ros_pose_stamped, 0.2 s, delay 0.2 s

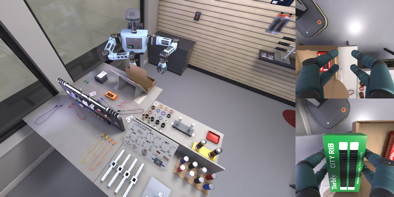R 351 -2 918, -1 -1 -100, 57 82 -1, 64, tips 19 -39 131, 19 40 131, -19 40 131, -19 -40 131. L 451 340 1001, 0 0 -100, 57 82 0, 26, tips 18 21 130, 19 -21 131, -19 -21 131, -19 21 131. Base. Camera 1583 186 1930, -62 1 -79, -3 100 3
right_pose: {position: {x: 0.3506, y: -0.0017, z: 0.9179}, orientation: {x: -0.300, y: -0.954, z: 0.006, w: 0.001}}
right_gripper: {position: 0.0637}
right_thumb: {thumb_x: 0.0187, thumb_y: -0.0395, thumb_z: 0.1312}
right_index: {index_x: 0.0186, index_y: 0.0404, index_z: 0.1314}
right_middle: {middle_x: -0.0186, middle_y: 0.0399, middle_z: 0.1314}
right_ring: {ring_x: -0.0186, ring_y: -0.0401, ring_z: 0.1313}
left_pose: {position: {x: 0.4513, y: 0.3396, z: 1.0005}, orientation: {x: 0.297, y: 0.955, z: -0.001, w: 0.000}}
left_gripper: {position: 0.0261}
left_thumb: {thumb_x: 0.0185, thumb_y: 0.0212, thumb_z: 0.1304}
left_index: {index_x: 0.0186, index_y: -0.0211, index_z: 0.1309}
left_middle: {middle_x: -0.0186, middle_y: -0.0208, middle_z: 0.1307}
left_ring: {ring_x: -0.0186, ring_y: 0.0208, ring_z: 0.1309}
base: {forward: 0.0000, left: 0.0000, turn_left: 0.000}

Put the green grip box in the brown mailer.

right_pose: {position: {x: 0.4099, y: 0.0867, z: 0.9164}, orientation: {x: -0.299, y: -0.954, z: 0.000, w: -0.001}}
right_gripper: {position: 0.0492}
right_thumb: {thumb_x: 0.0187, thumb_y: -0.0283, thumb_z: 0.1303}
right_index: {index_x: 0.0186, index_y: 0.0233, index_z: 0.1295}
right_middle: {middle_x: -0.0186, middle_y: 0.0228, middle_z: 0.1294}
right_ring: {ring_x: -0.0186, ring_y: -0.0240, ring_z: 0.1295}
left_pose: {position: {x: 0.4512, y: 0.3397, z: 1.0005}, orientation: {x: 0.297, y: 0.955, z: -0.001, w: 0.000}}
left_gripper: {position: 0.0259}
left_thumb: {thumb_x: 0.0185, thumb_y: 0.0210, thumb_z: 0.1304}
left_index: {index_x: 0.0186, index_y: -0.0216, index_z: 0.1306}
left_middle: {middle_x: -0.0186, middle_y: -0.0209, middle_z: 0.1307}
left_ring: {ring_x: -0.0186, ring_y: 0.0217, ring_z: 0.1310}
base: {forward: 0.0000, left: 0.0001, turn_left: 0.000}
